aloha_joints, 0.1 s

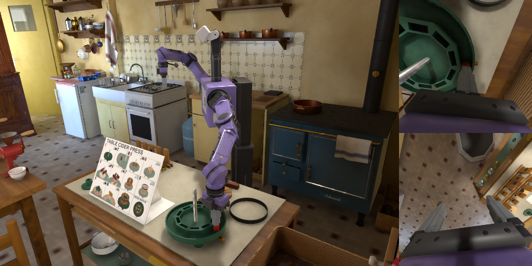R joints 152 54 64 115 -5 -124 100, 369 -212 421, 0 1 -100, 0 100 1, 94. L joints 136 92 17 28 -40 -91 5, 196 843 95, 0 1 -100, -70 72 1, 0. Torso joints 745. Base. Camera 330 1737 794, -9 -93 -35, -99 11 -4
[2.377, 1.613, 0.298, 0.496, -0.706, -1.581, 0.093, 0.00, 2.651, 0.950, 1.116, 2.013, -0.090, -2.172, 1.743, 1.00, 0.745, 0.000, 0.000, 0.000]

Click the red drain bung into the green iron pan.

[2.375, 1.615, 0.292, 0.497, -0.701, -1.580, 0.093, 0.00, 2.647, 0.930, 1.120, 2.002, -0.086, -2.168, 1.745, 1.00, 0.744, 0.000, 0.000, 0.000]
